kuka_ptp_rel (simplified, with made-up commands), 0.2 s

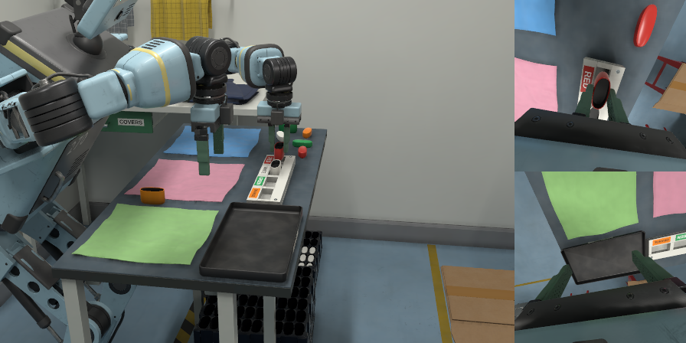R joints 148 48 -97 103 -72 97 -125, 505 -250 188, 0 0 -100, 0 100 0, 110. L joints 124 32 -87 86 90 -94 -36, 582 170 64, -1 0 -100, 100 -1 -1, 25. Torso joints 296. Base. Camera 811 -1400 642, -17 91 -38, 98 18 -2

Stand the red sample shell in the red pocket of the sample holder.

L: PTP_REL {A1 -0.13, A2 0.23, A3 -0.03, A4 0.29, A5 -0.08, A6 0.11, A7 0.05}
L: GRIP(22.7)
